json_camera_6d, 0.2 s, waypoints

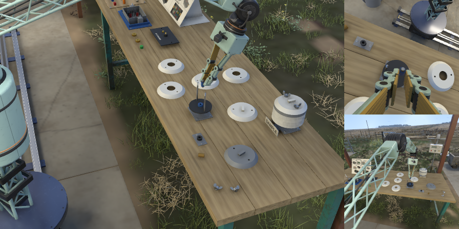R 144 -147 1798, -39 75 53, -52 -65 55, 13. Base. Camera 1201, 1 -77 -63
{"arm": {"position": [0.144, -0.147, 1.798], "rotation": [-0.763, 0.062, -0.644, -0.518, -0.654, 0.551], "gripper": 0.013}, "base": [0.000, 0.000, 0.000]}

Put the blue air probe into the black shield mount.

{"arm": {"position": [0.143, -0.121, 1.819], "rotation": [-0.769, -0.091, -0.633, -0.441, -0.641, 0.628], "gripper": 0.000}, "base": [0.000, 0.000, 0.000]}
